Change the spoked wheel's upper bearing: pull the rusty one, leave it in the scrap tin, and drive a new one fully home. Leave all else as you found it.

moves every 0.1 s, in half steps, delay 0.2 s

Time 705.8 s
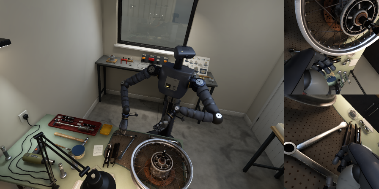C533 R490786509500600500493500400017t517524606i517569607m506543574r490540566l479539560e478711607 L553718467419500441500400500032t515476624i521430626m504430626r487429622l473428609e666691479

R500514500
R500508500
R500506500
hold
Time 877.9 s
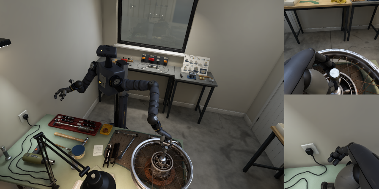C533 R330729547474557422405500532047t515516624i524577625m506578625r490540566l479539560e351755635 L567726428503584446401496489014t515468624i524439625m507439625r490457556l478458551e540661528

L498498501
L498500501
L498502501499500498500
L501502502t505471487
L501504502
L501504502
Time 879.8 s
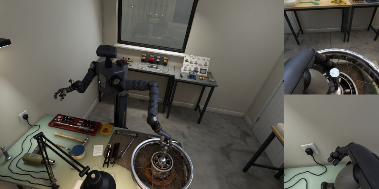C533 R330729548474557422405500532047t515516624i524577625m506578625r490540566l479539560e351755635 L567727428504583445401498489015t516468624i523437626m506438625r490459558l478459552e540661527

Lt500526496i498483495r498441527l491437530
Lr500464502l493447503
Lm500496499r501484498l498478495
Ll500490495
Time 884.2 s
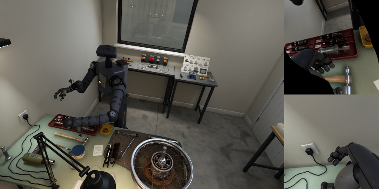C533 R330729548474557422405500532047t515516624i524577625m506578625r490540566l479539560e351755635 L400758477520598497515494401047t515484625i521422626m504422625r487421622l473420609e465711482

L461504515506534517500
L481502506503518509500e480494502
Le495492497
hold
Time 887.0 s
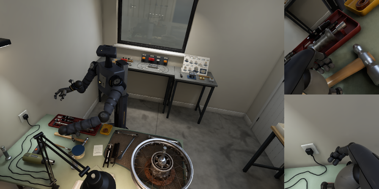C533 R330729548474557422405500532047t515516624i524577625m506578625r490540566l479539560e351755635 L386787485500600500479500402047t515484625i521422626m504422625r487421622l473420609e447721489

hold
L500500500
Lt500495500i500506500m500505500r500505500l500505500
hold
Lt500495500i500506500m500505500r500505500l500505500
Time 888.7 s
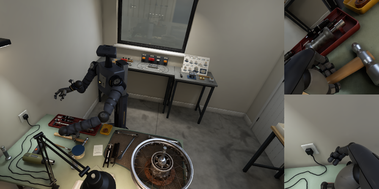C533 R330729548474557422405500532047t515516624i524577625m506578625r490540566l479539560e351755635 L386789485500600500479500402019t515473625i521440626m504439626r487439622l472439609e446722490

Lt506451472i499529486m500512494r501508497
hold
Lr501508497
Lr501507497
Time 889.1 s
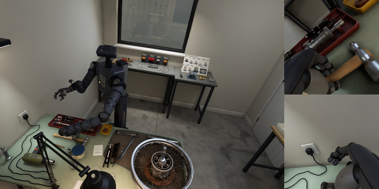C533 R330729547474557422405500532047t515516624i524577625m506578625r490540566l479539560e351755635 L386789485500600500479500402015t516470624i520440626m504439625r487440622l472443609e446722490

hold
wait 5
L501492502t504453472
L501486502
L500474500e505484490
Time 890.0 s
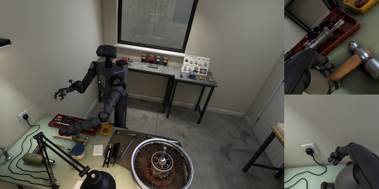C533 R330729548474557422405500532047t515516624i524577625m506578625r490540566l479539560e351755635 L386789485500600500479500402015t517470624i521439626m503439624r487440622l472443609e446722490

L500462500
L500444500t503453473i499531485m501511495r501506498l501503499
L500424500
L500404500
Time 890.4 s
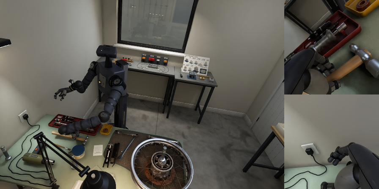C533 R330729547474557422405500532047t515516624i524577625m506578625r490540566l479539560e351755635 L386784485500600500479500402015t518469624i520439626m503440624r487441621l472443609e448720488

L499394503
L501390502t501453473i499532484r501504498e506448479
L500390500e503434478
L500400500e503434482
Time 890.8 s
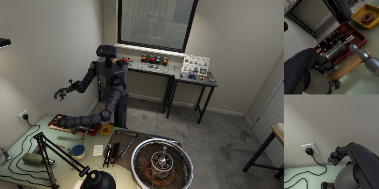C533 R330729547474557422405500532047t515516624i524577625m506578625r490540566l479539560e351755635 L386765485499600500479500402015t518469624i520439626m503440624r488441621l472444609e451713485

L501416502e498446488
L500438500e497458492
L500460500e498466494
L500482500t500453473r500504499e497480497
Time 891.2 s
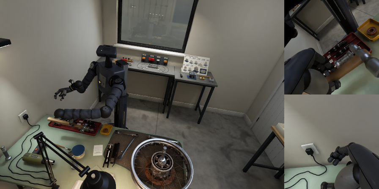C533 R330729547474557422405500532047t515516624i524577625m506578625r490540566l479539560e351755636 L386743485499600500479500402015t518469624i521439626m503440624r488441621l472444609e452700481

hold
hold
L501496502499500498500
L501496502
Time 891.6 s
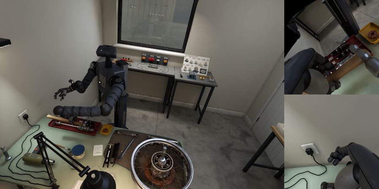C533 R330729547474557422405500532047t515516624i524577625m506578625r490540566l479539560e351755635 L386739485499600500479500402015t517469624i521439626m503440624r488441621l472444609e452695480

L500492506501500497500
L500484513506498500500t499454473m501510496
L500468525513494502500
L499452540522490501500
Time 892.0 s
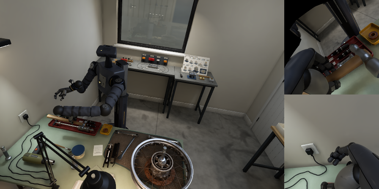C533 R330729547474557422405500532047t515516624i524577625m506578625r490540566l479539560e351755635 L386738486500600502479502402015t517469624i521439626m503440624r488441621l472444609e452695480

L499436555530488503500
L497422566537486504500e520498498
L497414573541484503500e520500498
L498412577542484505500e527504498
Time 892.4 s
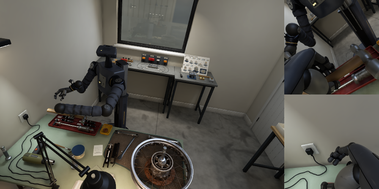C533 R330729547474557422405500532047t515516624i524577625m506578625r490540566l479539560e351755635 L385726496496598521487520403015t516470624i521439626m503440624r488440621l472443609e454696479

L499422572539484504500e525508498
L499432559535486503500e523506499
L498448545527490504500
L499466530517494501500
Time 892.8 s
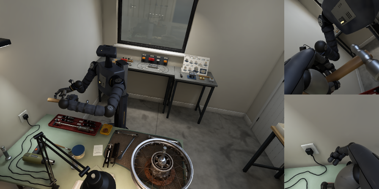C533 R330729548474557422405500532047t515516624i524577625m506578625r490540566l479539560e351755636 L384709513488587547496547412015t516470624i521439626m503440624r488440621l472443609e459697479

L499480517510496499500
hold
L501496502502500499500
Lt500453474l502504499
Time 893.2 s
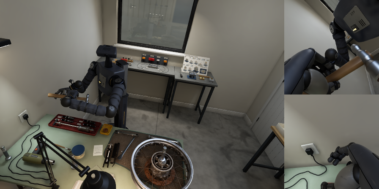C533 R330729548474557422405500532047t515516624i524577625m506578625r490540566l479539560e351755636 L384702519485581557499557418015t516470624i521440626m503440624r488440621l472443609e462698479

hold
hold
hold
L501500502
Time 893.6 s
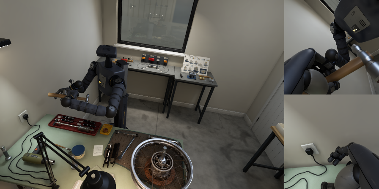C533 R330729548474557422405500532047t515516624i524577625m506578625r490540566l479539560e351755636 L384702519485581557499558418016t515470624i521440626m503440624r488440621l472442609e462698479

Li498529485m501509497
hold
hold
R501494502 L500492500
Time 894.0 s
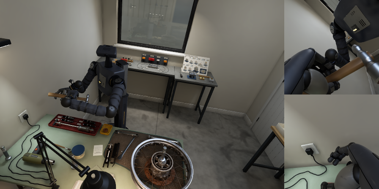C533 R330729547474557422405500532047t515516624i524577625m506578625r490540566l479539560e351755636 L384702519485581557499558418016t515471624i521440626m504440625r488439621l472442609e462698479

R501482502e500482500 L500478500e500480500
R500464500e500464500 L500462500e502462499
R501454502e499456498 L503452501e502454499
R501454502e499458498 L503452501e500458500
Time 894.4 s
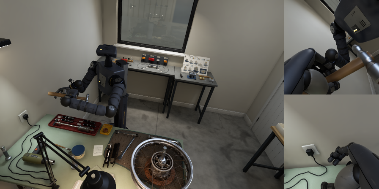C533 R330726547474557422405500532047t515516624i524577625m506578625r490540566l479539560e351753635 L384699519485581557499558418016t515471624i521441626m504440625r488439621l472442609e462696479

R500462500e501460502 L500460500e500460500
R500476500e502470506 L500474500e502470499
L500490500
hold
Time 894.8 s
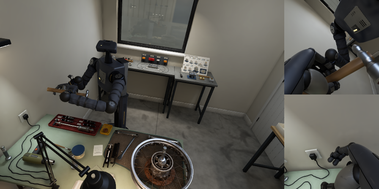C533 R330717547474557422405500532047t515516624i524577625m506578625r490540566l479539560e351744635 L384690519485581557499558418016t515471624i521441626m504440625r488439621l472442609e462687479

hold
hold
hold
B499500498
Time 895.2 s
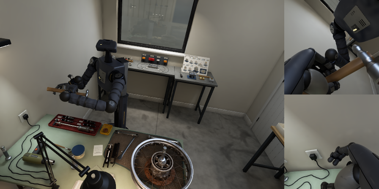C533 R330717548474557422405500532047t515516624i524577625m506578625r490540566l479539560e351742636 L384690519485581557499558418016t515471624i521441626m504440625r488439621l472442609e462686479

B495500492
B488500483
B481500473
R503496508 L503494508 B475501464
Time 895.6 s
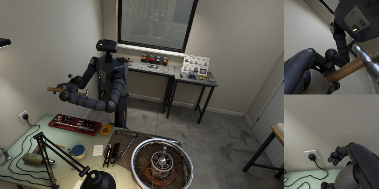C533 R330717550472557423406500534047t515516624i524577625m506578625r490540566l479539560e352742637 L383690521486581558498558418016t515471624i521441626m504440625r488439621l472442609e461686479

B469501456
B464502449
R503500503 L503496501 B459502442
B455502436
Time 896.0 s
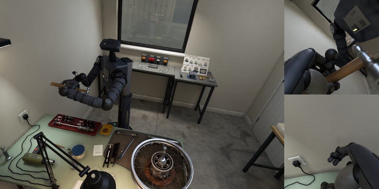C533 R332717572463557427411500545047t515516624i524577625m506578625r490540566l479539560e364742654 L382690537493581559488558419016t515471624i521441626m504440625r488439621l472442609e455686485

R503498503 B452503431
L503496503 B450503425
R501498502 B447504424
B446504422
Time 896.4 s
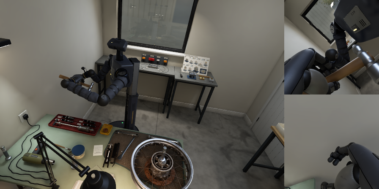C533 R343717608449557436422500562047t515516624i524577625m506578625r490540566l479539560e389742680 L384690563505581559471558423016t515471624i521441626m504440625r488439621l472442609e445686497

B446504422
B446504423
Lt502452473m501508497r501506498 B447504425
B450504427
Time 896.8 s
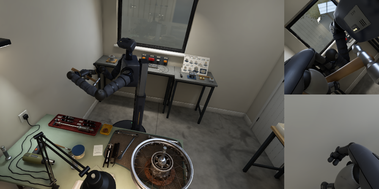C533 R365717647435557450439500579047t515516624i524577625m506578625r490540566l479539560e426742705 L393690593519581556454558433016t515471624i521441626m504440625r488439621l472442609e436686514

B453504432
B456503438
B460503445
B465502450
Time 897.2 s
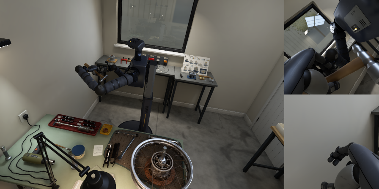C533 R392717677425557466459500591047t515516624i524577625m506578625r490540566l479539560e466742720 L408690618531581550440557445016t515471624i521441626m505440625r488439621l473442609e432686531

R499500498 L499498496 B471502458
B477502467
B483501476
R497500497 L497498497 B489501486
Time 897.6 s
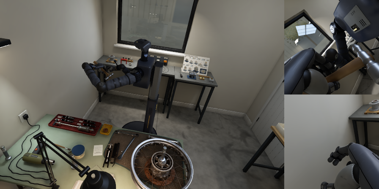C533 R414717692421557478473500596047t515516624i524577625m506578625r490540566l479539560e496742725 L422690632538581545432557454016t515471624i521441626m505440625r488439621l473442609e432686543

B495501493
B496501501
Lt503453473l501506498 B492501510
R500500500 B486501522
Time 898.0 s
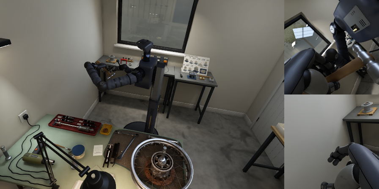C533 R420716695420557480476500597047t515516624i524577625m506578625r490540566l479539560e505742724 L425690634540581544431558457016t515471624i521441626m505440625r488439621l473442609e433686547

L507494496 B479500534
R507496496 L508494493 B473500545
R504496494 L506496494500498500500 B468499555
B463498565
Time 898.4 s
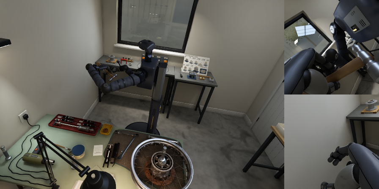C533 R423717686422557475470500595047t515516624i524577625m506578625r490540566l479539560e507742721 L432690625537581546434558452016t515471624i521441626m505440625r488440621l472443609e443686540

B458497572
R504498499 B454497576
L506494500 B451496579
B449495583
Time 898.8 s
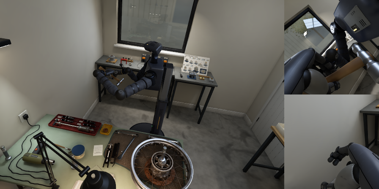C533 R432717660428557462453500588047t515516624i524577625m506578625r490540566l479539560e508742711 L452690603528580552444558441016t515471624i521441626m505440625r488440621l472443609e476686522

B448495584
L502496499 B447495582
B447495582
B448495580
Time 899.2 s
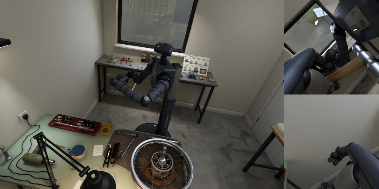C533 R452717629439557445433500574047t515516624i524577625m506578625r490540566l479539560e512742698 L485690579514580558460558429016t515471624i521441626m505440625r488440621l472443609e527686507

B449495576
B451495571
B455495566
L497498503 B459496559
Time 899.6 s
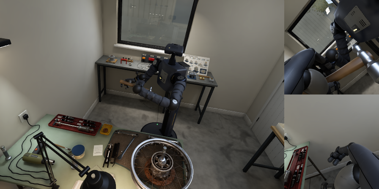C533 R478717605454557432417500556047t515516624i524577625m506578625r490540566l479539560e521742685 L523690563500580559478558421016t515471624i521441626m505440625r488440621l472443609e582686504

B464497550
R497502503 B469497543
Lt503452474m500507498r500506498l502506498 B474497536
L496498501 B480498527
